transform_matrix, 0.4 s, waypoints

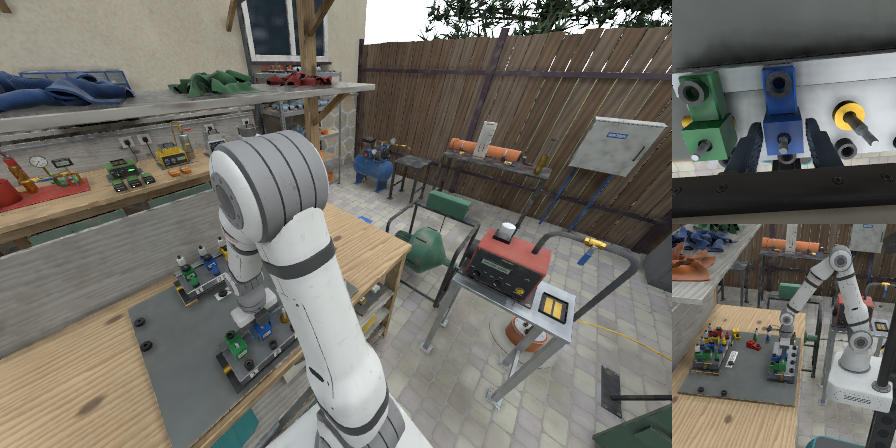R 414 55 92, 0 0 -100, 16 -99 0, 44. Base. Camera -5 98 728, 65 -49 -58, -60 -80 0
matrix: 0.987 0.163 -0.003 0.414 0.163 -0.987 -0.003 0.055 -0.003 0.002 -1.000 0.092; gripper: 0.044
base: 0.000 0.000 0.000

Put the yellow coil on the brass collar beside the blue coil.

matrix: 0.972 0.236 -0.002 0.427 0.236 -0.972 -0.003 0.046 -0.002 0.002 -1.000 0.136; gripper: 0.052
